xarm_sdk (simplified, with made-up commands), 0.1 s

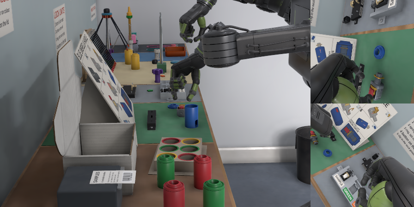R 395 -303 182, -1 0 -100, 90 43 -1, 0, tips 17 37 106, 19 57 108, 7 44 74, -10 40 66, -21 40 59. L 445 -54 57, 20 40 -89, -82 57 7, 22, tips 15 -21 124, 15 -71 125, 6 -43 74, -10 -40 66, -22 -39 59. Base. Camera 504 1505 486, 2 -96 -28, -100 -1 -2
right.set_servo_cartesian([394.9, -302.6, 181.8, -179.6, -0.1, 115.5])
right.set_gripper_position(0)
right.move_thumb(17.0, 37.1, 106.1)
right.move_index(18.6, 57.5, 108.2)
right.move_middle(6.6, 43.5, 74.1)
right.move_ring(-9.9, 40.1, 65.9)
right.move_little(-20.9, 39.6, 59.4)
left.set_servo_cartesian([445.0, -54.1, 57.0, 175.7, 26.3, -126.7])
left.set_gripper_position(194)
left.move_thumb(15.1, -20.5, 123.7)
left.move_index(15.4, -71.4, 124.9)
left.move_middle(6.0, -43.4, 73.6)
left.move_ring(-10.0, -40.0, 65.5)
left.move_little(-21.5, -39.1, 59.2)
base.move(0.0, 0.0, 0.0)

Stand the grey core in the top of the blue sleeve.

right.set_servo_cartesian([394.4, -303.2, 181.7, -179.5, -0.1, 115.5])
right.set_gripper_position(4)
right.move_thumb(17.1, 37.2, 106.0)
right.move_middle(6.6, 43.4, 74.1)
right.move_ring(-9.9, 40.2, 65.6)
right.move_little(-20.7, 39.6, 59.4)
left.set_servo_cartesian([445.0, -53.8, 55.2, 175.7, 31.2, -118.1])
left.set_gripper_position(235)
left.move_thumb(15.2, -18.1, 124.8)
left.move_index(15.4, -76.0, 125.9)
left.move_middle(6.0, -43.9, 74.3)
left.move_ring(-10.2, -40.0, 66.6)
left.move_little(-21.1, -39.1, 59.6)
base.move(-0.1, -0.1, 0.0)
